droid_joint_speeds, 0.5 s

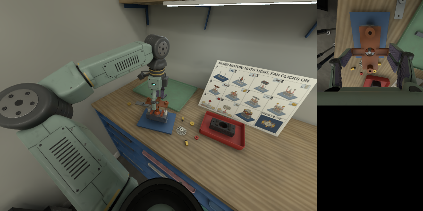R joints -65 113 71 108 62 99 -126, 649 33 1010, 0 0 -100, 97 -24 0, 88. Torso joints 613. Base. Head 3 42. Camera 240 4 1349, 74 4 -67, 5 -100 0

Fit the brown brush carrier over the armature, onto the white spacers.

[-0.01, -0.07, 0.10, 0.11, 0.09, -0.10, -0.03, 0.36, 0.000, 0.000, 0.000, 0.000, 0.00, 0.00]
